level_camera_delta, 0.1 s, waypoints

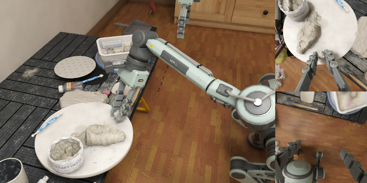R 167 440 913, 0 100 0, 28 0 96, 116. L -64 566 606, -34 91 -22, -55 0 83, 23. Camera 972, 0 63 78, 100 1 0

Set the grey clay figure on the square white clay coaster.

R500499500500500500460 L500487506500500500499
